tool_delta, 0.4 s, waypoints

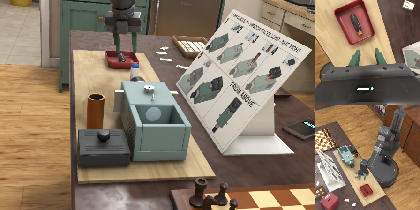R -61 346 1162, 13 96 26, 99 -11 -9, 44. Base. Camera 443, 5 42 91, 99 -12 0

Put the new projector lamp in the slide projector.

R438523477494543521500 B500500500
